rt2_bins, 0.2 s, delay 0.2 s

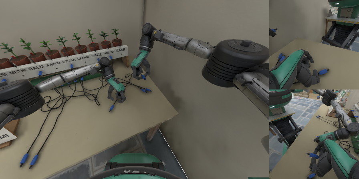R 494 -46 151, -37 -33 -87, -40 90 -16, 2, tips 18 34 106, 18 57 108, 7 45 62, -10 43 56, -22 42 51. L 421 108 38, -47 17 -87, 34 94 0, 14, tips 17 -27 106, 17 -68 107, 7 -44 74, -10 -40 66, -21 -39 60. Base. Head 0 43. Camera 137 0 490, 64 0 -77, 0 -100 0

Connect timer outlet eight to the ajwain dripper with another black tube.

0 128 128 128 128 128 128 255 128 128 128 128 128 128 128 128 128 128 128 128 128 128 128 120 137 118 128 130 126 217 128 128 128 128 128 128 128 128 128 128 128 128 128 128 128 128 128 128 128 128
